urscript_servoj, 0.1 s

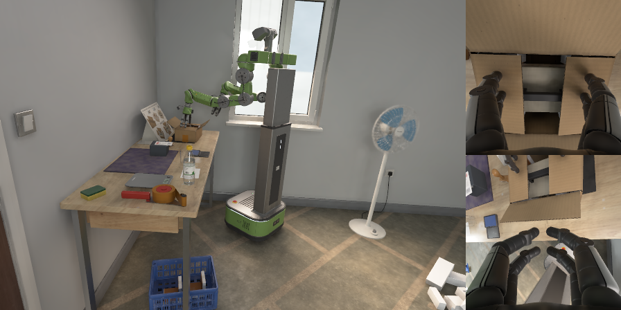R joints -44 -29 96 42 50 -103 137, 376 196 221, 7 48 -87, 54 -75 -38, 10, tips 18 -14 147, 18 13 147, -18 13 147, -18 -13 146. L joints 21 -8 74 36 36 -114 143, 531 378 124, 12 8 -99, 59 -81 0, 126, tips 18 74 147, 18 -74 147, -18 -74 146, -18 74 146. Torso joints 767. Base. Camera -1229 1847 657, 60 -73 -33, -75 -65 6
servoj([-0.7707, -0.5011, 1.6801, 0.7254, 0.8705, -1.8016, 2.3901]) # right
rq_move(234) # right
set_thumb([0.018, -0.014, 0.147]) # right
set_index([0.018, 0.013, 0.147]) # right
set_middle([-0.018, 0.013, 0.147]) # right
set_ring([-0.018, -0.013, 0.146]) # right
servoj([0.3634, -0.1440, 1.2876, 0.6234, 0.6251, -1.9936, 2.4886]) # left
rq_move(0) # left
set_thumb([0.018, 0.074, 0.147]) # left
set_index([0.018, -0.074, 0.147]) # left
set_middle([-0.018, -0.074, 0.146]) # left
set_ring([-0.018, 0.074, 0.146]) # left
set_torso([0.767])
set_base([0.000, 0.000, 0.0000])

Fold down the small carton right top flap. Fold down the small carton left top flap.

servoj([-0.7696, -0.4992, 1.6797, 0.7242, 0.8715, -1.8023, 2.3892]) # right
rq_move(233) # right
set_thumb([0.018, -0.013, 0.147]) # right
servoj([0.3645, -0.1461, 1.2822, 0.6255, 0.6210, -1.9870, 2.4825]) # left
set_thumb([0.019, 0.074, 0.147]) # left
set_index([0.018, -0.073, 0.147]) # left
set_middle([-0.018, -0.069, 0.149]) # left
set_ring([-0.018, 0.072, 0.148]) # left
set_base([0.000, 0.000, -0.0002])
